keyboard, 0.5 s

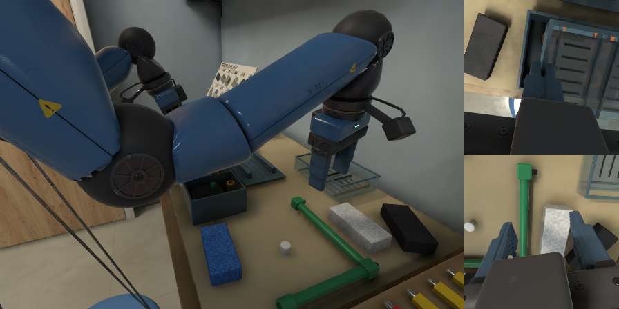R 177 220 382, 3 99 14, 80 -11 59, 64. L -128 206 587, 34 93 14, 37 0 -93, 3. Base. Camera 347, -1 42 91, 100 2 0

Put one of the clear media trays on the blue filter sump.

R> d89 f10 s15 i6 e28 j5 L> a7 f6 s5 x3
